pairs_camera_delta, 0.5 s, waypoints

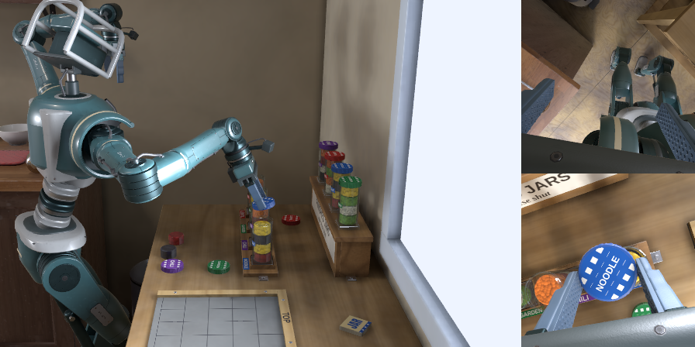R 2 70 1653, 42 86 28, -2 32 -95, 59. L -493 -327 2111, -2 95 31, 52 27 -81, 110. Base. Camera 761, 2 -95 -31

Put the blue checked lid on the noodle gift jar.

R: position x=-5 y=+9 z=-19 rotation rx=-0.3 ry=+0.3 rz=-0.5 grip=-10 | L: position x=+0 y=+0 z=+0
